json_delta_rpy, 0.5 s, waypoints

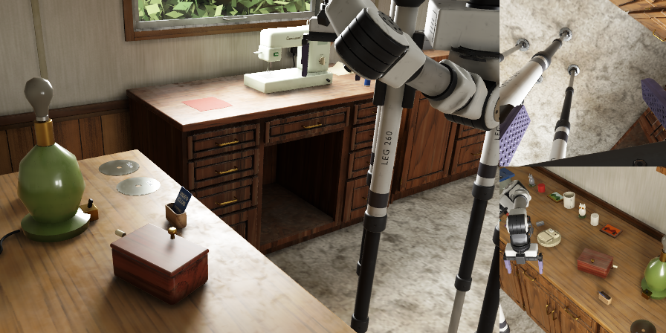R 144 -301 364, 0 0 -100, 0 -100 0, 110. Camera 1358 -241 642, -90 -18 -39, -21 98 2

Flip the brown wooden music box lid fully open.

{"arm": {"position": {"x": 22.3, "y": -18.6, "z": -7.5}, "rotation": {"roll": -0.2, "pitch": -0.5, "yaw": -1.0}, "grip": 0.94}}
